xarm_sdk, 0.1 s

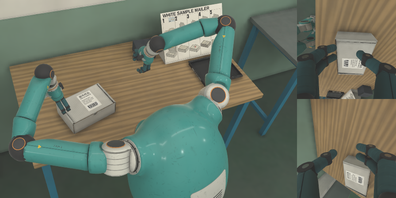R 498 -198 1027, 49 1 -87, -87 -2 -49, 40, tips 0 -29 145, 12 28 146, -12 28 146. L 490 228 989, 1 -21 -98, 100 2 0, 41, tips 0 30 145, 12 -28 147, -12 -28 147. Base. Camera -416 582 2123, 48 -46 -75, -61 -78 10
right.set_servo_cartesian([498.5, -197.7, 1026.5, -150.6, 0.0, -89.0])
right.set_gripper_position(267)
right.move_thumb(0.0, -28.8, 145.2)
right.move_index(11.5, 28.1, 146.2)
right.move_middle(-11.5, 27.8, 146.2)
left.set_servo_cartesian([490.4, 227.6, 988.8, 179.8, 12.0, 91.1])
left.set_gripper_position(275)
left.move_thumb(0.0, 29.6, 145.2)
left.move_index(11.5, -28.3, 146.6)
left.move_middle(-11.5, -28.2, 146.7)
base.move(0.0, 0.0, 0.0)

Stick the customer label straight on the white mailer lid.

right.set_servo_cartesian([498.6, -198.3, 1026.2, -150.6, 0.0, -89.0])
right.set_gripper_position(268)
right.move_thumb(0.0, -28.9, 145.1)
right.move_index(11.5, 28.2, 146.1)
right.move_middle(-11.5, 27.9, 146.1)
left.set_servo_cartesian([489.2, 269.7, 995.8, 180.1, 11.7, 91.1])
left.set_gripper_position(272)
left.move_thumb(0.0, 29.3, 145.2)
left.move_index(11.5, -27.8, 146.7)
left.move_middle(-11.5, -27.9, 147.0)
base.move(0.1, -0.2, 0.0)
